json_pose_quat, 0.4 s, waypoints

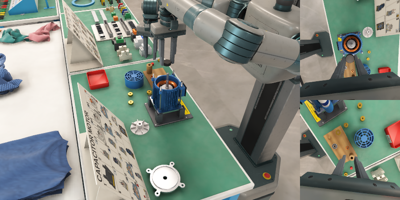R 517 -289 947, 0 0 -100, 79 -61 0, 35. L 527 -48 1064, -1 1 -100, 100 0 -1, 35. Base. Camera 878 768 1621, -24 -71 -66, -95 32 0
{"right": {"position": [0.517, -0.289, 0.947], "rotation": [0.002, -0.897, -0.442, 0.000], "gripper": 0.035}, "left": {"position": [0.527, -0.048, 1.064], "rotation": [0.007, -0.707, -0.707, 0.002], "gripper": 0.035}, "base": [0.000, 0.000, 0.000]}

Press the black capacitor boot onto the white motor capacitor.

{"right": {"position": [0.517, -0.288, 0.948]}, "left": {"position": [0.541, -0.076, 0.991], "rotation": [-0.001, -0.707, -0.707, 0.000], "gripper": 0.000}}
